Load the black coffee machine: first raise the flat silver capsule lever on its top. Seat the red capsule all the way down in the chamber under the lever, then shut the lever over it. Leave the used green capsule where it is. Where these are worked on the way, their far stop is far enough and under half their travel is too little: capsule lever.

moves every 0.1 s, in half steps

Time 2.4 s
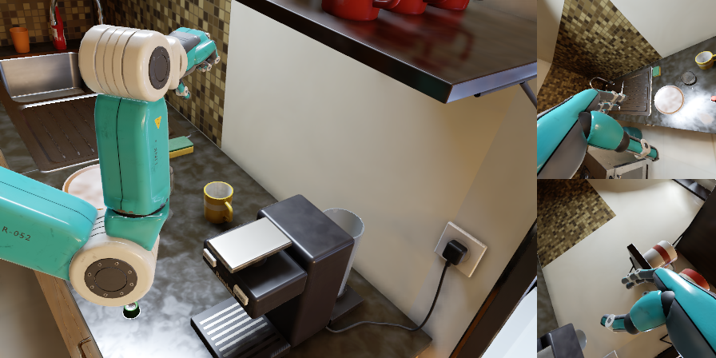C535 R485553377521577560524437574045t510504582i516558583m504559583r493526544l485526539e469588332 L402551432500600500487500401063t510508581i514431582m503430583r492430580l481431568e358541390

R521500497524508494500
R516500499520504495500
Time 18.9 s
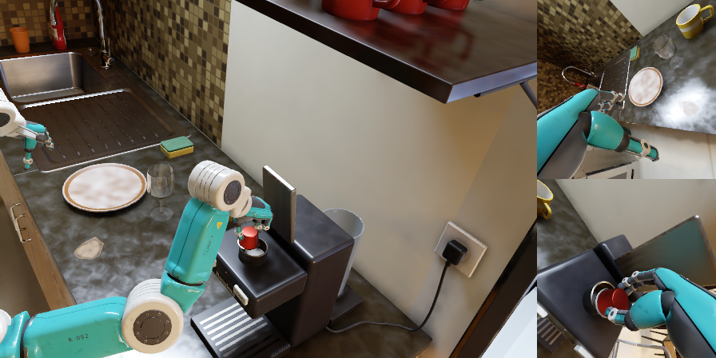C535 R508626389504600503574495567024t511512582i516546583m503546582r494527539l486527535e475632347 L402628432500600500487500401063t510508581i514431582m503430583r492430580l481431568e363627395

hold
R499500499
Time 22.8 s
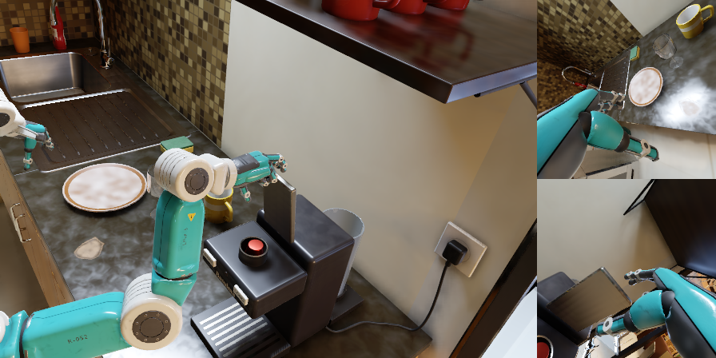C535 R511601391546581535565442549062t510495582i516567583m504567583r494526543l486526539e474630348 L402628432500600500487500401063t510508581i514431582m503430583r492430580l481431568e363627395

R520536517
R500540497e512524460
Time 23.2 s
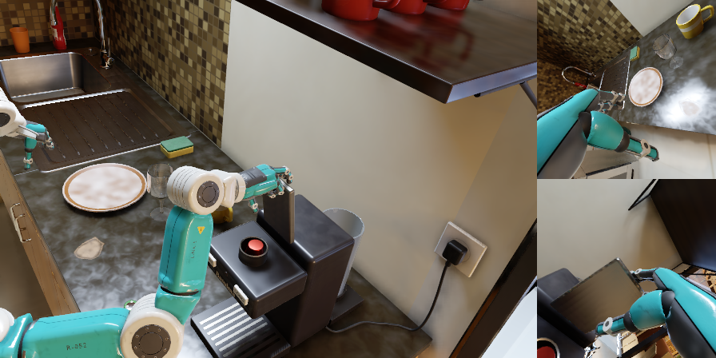C535 R513609392547580536564441549063t510495582i516570582m504567583r494526543l486526539e476634340 L402628432500600500487500401063t510508581i514431582m503430583r492430580l481431568e363627395

R450520454500482500500i499496501
R450528454500478500500i499495501r499500501
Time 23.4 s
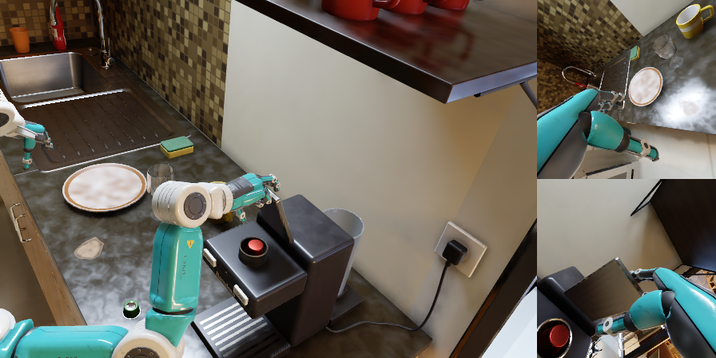C535 R508611388545580539560440553063t510495582i516568582m504567583r494526543l486526539e476634330 L402628432500600500487500401063t510508581i514431582m503430583r492430580l481431568e363627395

R450536454499478501500
R453544454500478503500i500499500
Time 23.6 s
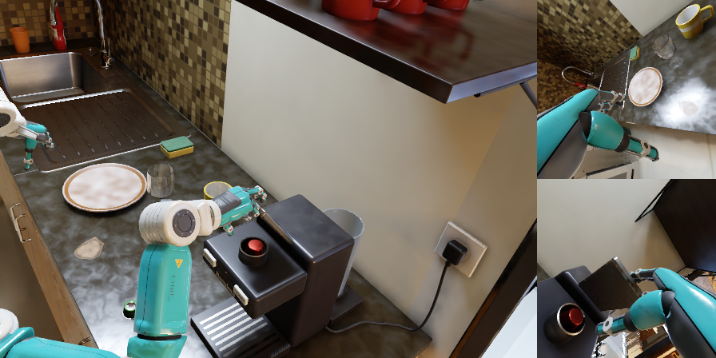C535 R505613385543580542557440557062t510495582i515566583m504567583r493526543l486526539e474632318 L403628432500600500487500401063t510508581i514431582m503430583r492430580l481431568e363627395

R460552458500478503500i500501500
R466558466500478503500 L496500498
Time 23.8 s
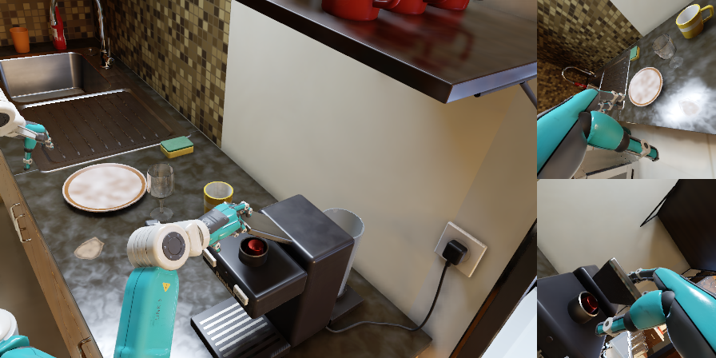C535 R499620380538581545552441562062t510495582i515567583m504567583r493526544l486526539e470632308 L402628432500600500487500401063t510508581i514431582m503430583r492430580l481431568e363627395

R476558473500480500500
R483556481500482500500
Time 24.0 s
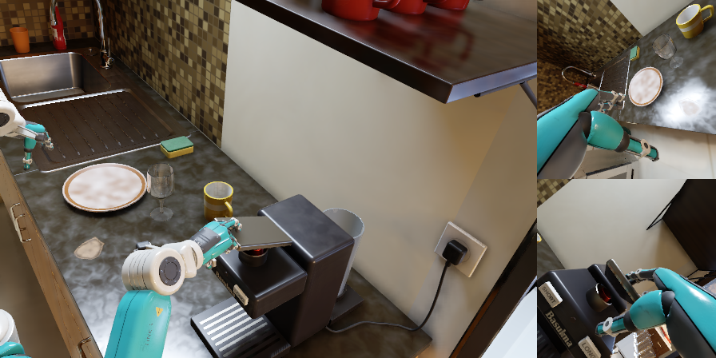C535 R496626377534581548547441565062t510495582i515567583m504567583r493526544l486526539e466635302 L402628432500600500487500401063t510508581i514431582m503430583r492430580l481431568e363627395

R488550487500486500500
R491540490500490500500
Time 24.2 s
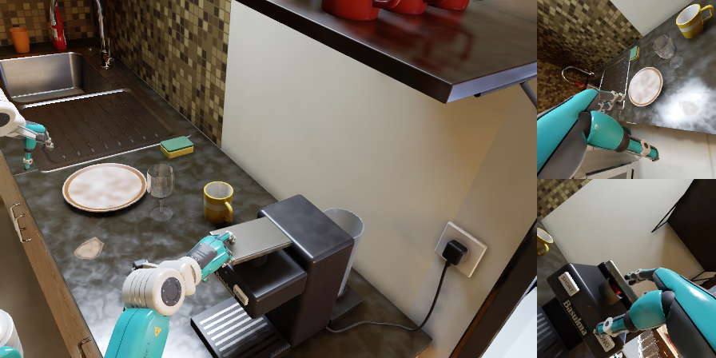C535 R495632376531581550543441568062t510495582i515567583m504567583r493526544l486526539e463637298 L402628432500600500487500401063t510508581i514431582m503430583r492430580l481431568e363627395

R493522493
hold
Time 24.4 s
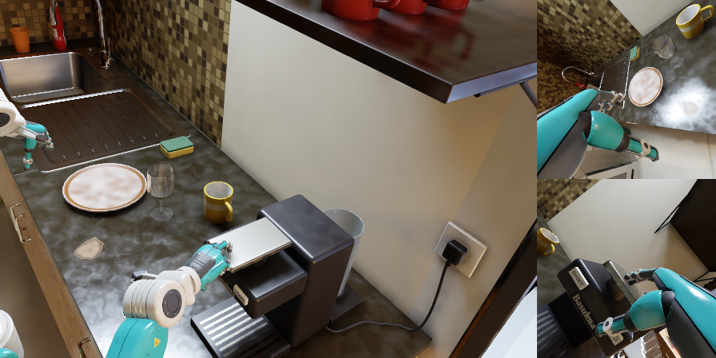C535 R494635375530581551542441569062t510495582i515567583m504567583r493526544l486526539e462638297 L402628432500600500487500401063t510508581i514431582m503430583r492430580l481431568e363627395

hold
R499498499
R497496497
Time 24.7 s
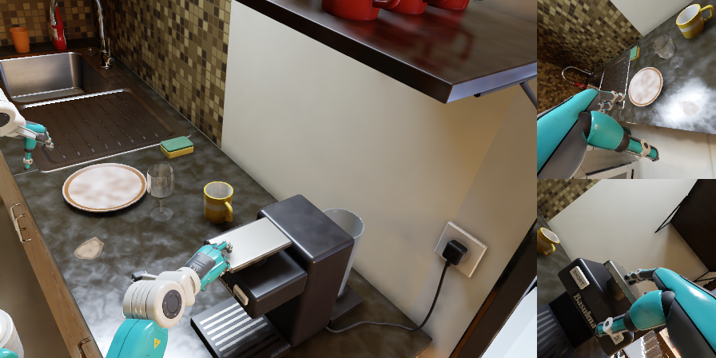C535 R495635375530581551542441569062t510495582i515567583m504567583r493526544l486526539e462637297 L402628432500600500487500401063t510508581i514431582m503430583r492430580l481431568e363627395

R489480491
R480458483
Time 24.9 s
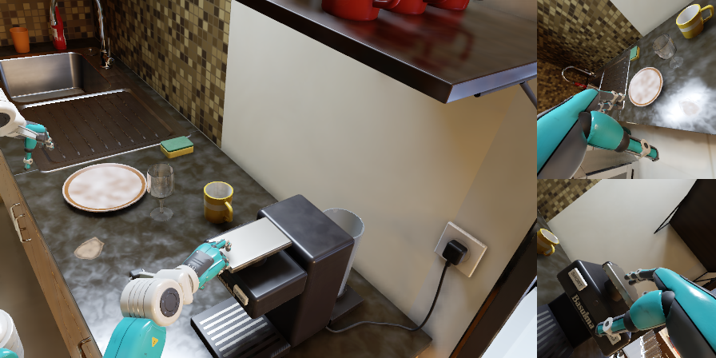C535 R493632374531581551542441569062t510495582i515567583m504567583r493526544l486526539e462637297 L402628432500600500487500401063t510508581i514431582m503430583r492430580l481431568e363627395

R471440477
R467430473e504488504
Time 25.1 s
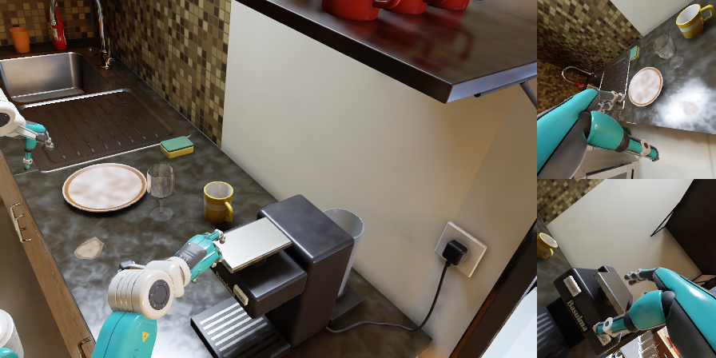C535 R491628373531581551542441569062t510495582i515567583m504567583r493526544l486526539e462636296 L402628432500600500487500401063t510508581i514431582m503430583r492430580l481431568e363627395

R469430474
R471438477
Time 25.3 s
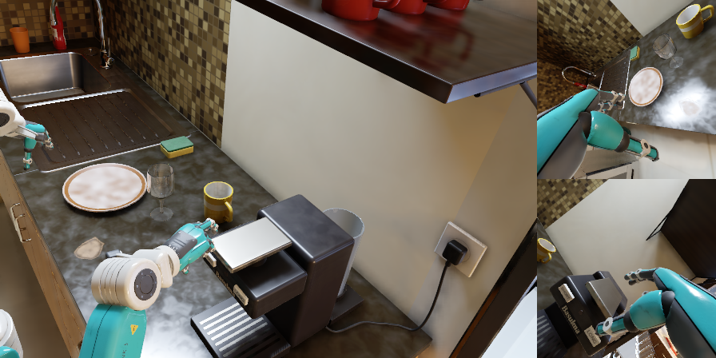C535 R487619370531581551542441569062t510495582i515567583m504567583r493526544l486526539e462634297 L402628432500600500487500401063t510508581i514431582m503430583r492430580l481431568e363627395

R475452482
R484466485
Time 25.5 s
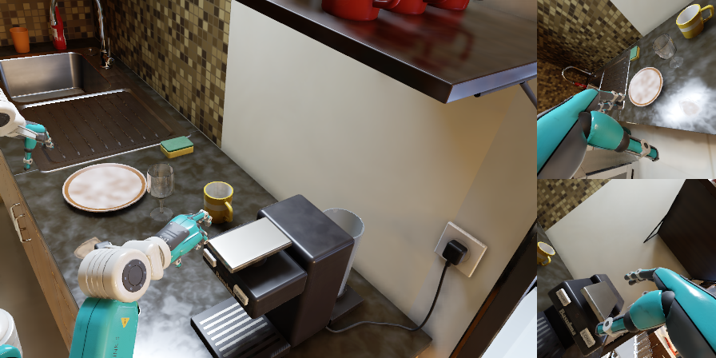C535 R485614368530581551542441569062t510495582i515567583m504567583r493526544l486526539e462632298 L402628432500600500487500401063t510508581i514431582m503430583r492430580l481431568e363627395

R490482492
R496492496
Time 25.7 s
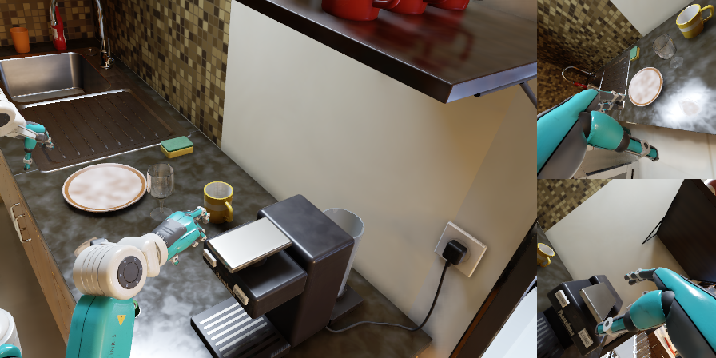C535 R485613368530581551542441569062t510495582i515567583m504567583r493526544l486526539e463631298 L402628432500600500487500401063t510508581i514431582m503430583r492430580l481431568e363627395

hold
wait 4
R497498500
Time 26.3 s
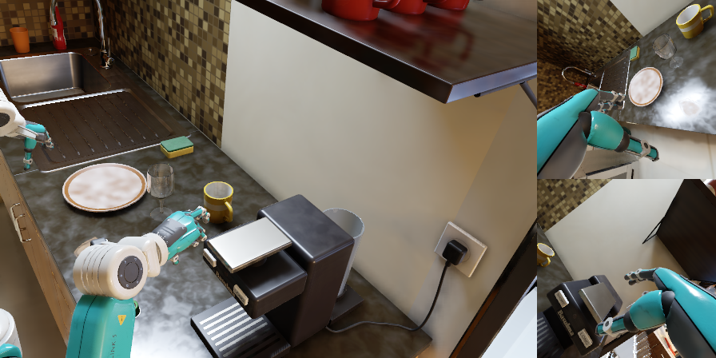C535 R485613368530581551542441569062t510495582i515567583m504567583r493526544l486526539e463631298 L402628432500600500487500401063t510508581i514431582m503430583r492430580l481431568e363627395

hold
hold
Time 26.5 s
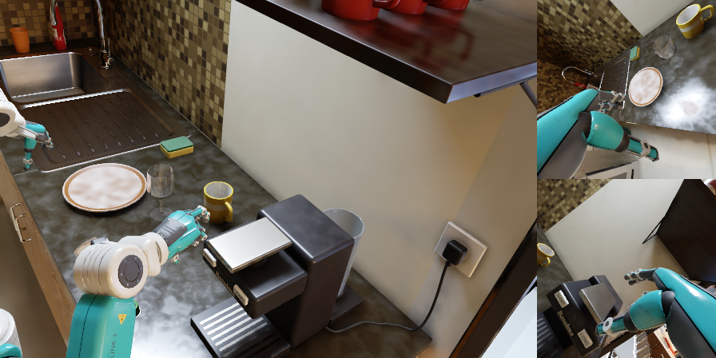C535 R485613368530581551542441569062t510495582i515567583m504567583r493526544l486526539e463631298 L402628432500600500487500401063t510508581i514431582m503430583r492430580l481431568e363627395

hold
hold
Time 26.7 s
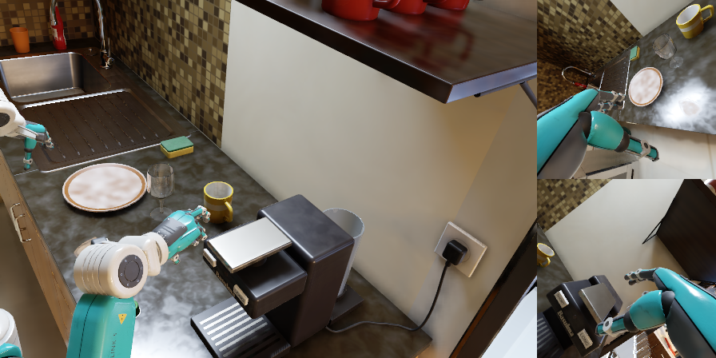C535 R485613368530581551542441569062t510495582i515567583m504567583r493526544l486526539e463631298 L402628432500600500487500401063t510508581i514431582m503430583r492430580l481431568e363627395

hold
hold
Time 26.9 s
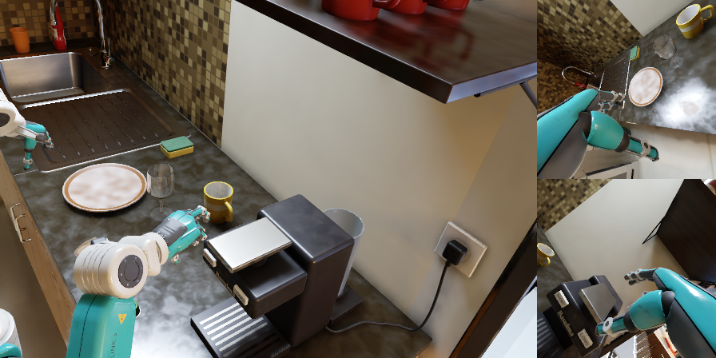C535 R485613368530581551542441569062t510495582i515567583m504567583r493526544l486526539e463631298 L402628432500600500487500401063t510508581i514431582m503430583r492430580l481431568e363627395

hold
hold
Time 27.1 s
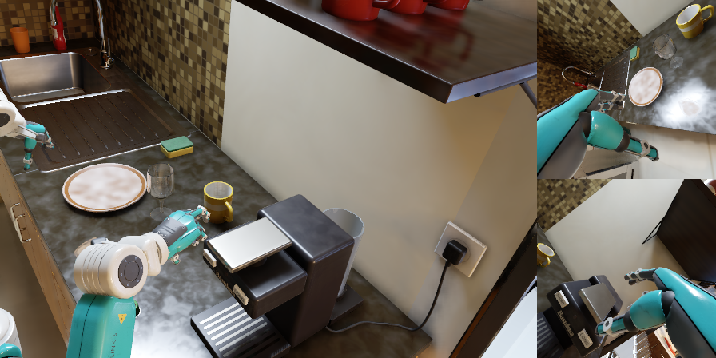C535 R485613368530581551542441569062t510495582i515567583m504567583r493526544l486526539e463631298 L402628432500600500487500401063t510508581i514431582m503430583r492430580l481431568e363627395

done
